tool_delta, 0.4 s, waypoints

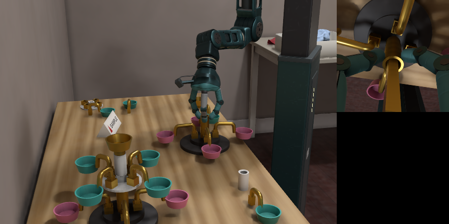R 109 494 1331, -1 100 -1, 18 1 98, 26, tips 0 -21 152, 19 11 152, -18 10 152. Base. Camera 598, -1 34 94, 100 2 0

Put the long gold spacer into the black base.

R500500498500500501515t500493500i506503500m493504500 B500500500
